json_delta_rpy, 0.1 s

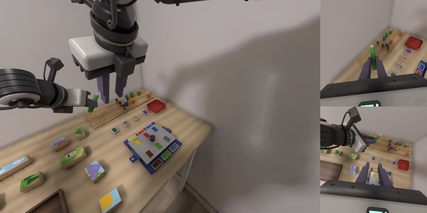R 463 58 1087, 39 28 -88, 59 -80 1, 33. L 600 182 974, 70 -15 -70, -20 -98 0, 18. Base. Head -12 38. Camera 154 -18 1269, 77 -16 -62, -21 -98 0

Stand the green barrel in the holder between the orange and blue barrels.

{"right": {"position": {"x": -0.7, "y": 10.5, "z": 7.5}, "rotation": {"roll": 1.1, "pitch": -0.9, "yaw": 4.3}}, "left": {"position": {"x": -9.0, "y": 5.8, "z": 8.8}, "rotation": {"roll": -0.6, "pitch": -1.6, "yaw": -4.9}, "grip": 0.11}}
